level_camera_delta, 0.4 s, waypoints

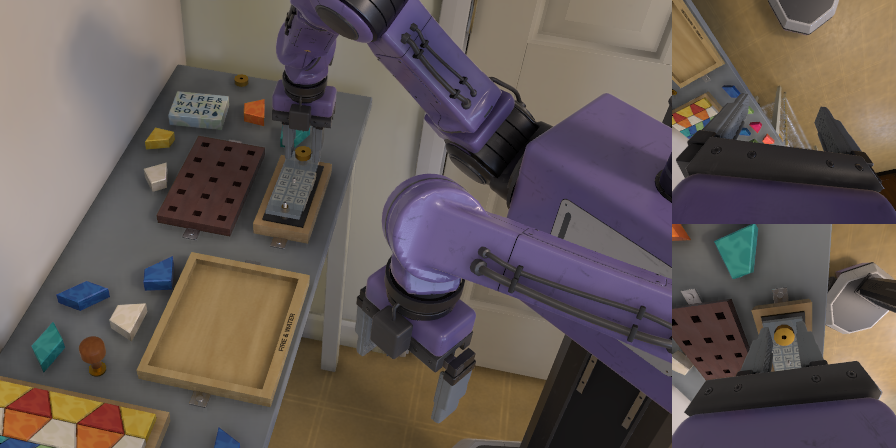R -10 907 1064, 0 100 0, 99 0 -16, 35. L 105 694 479, 0 100 0, 68 0 -73, 94. Camera 973, 4 71 70, 100 -5 0

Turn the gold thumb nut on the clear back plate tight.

R501500499500499500485 L500500500500500500500
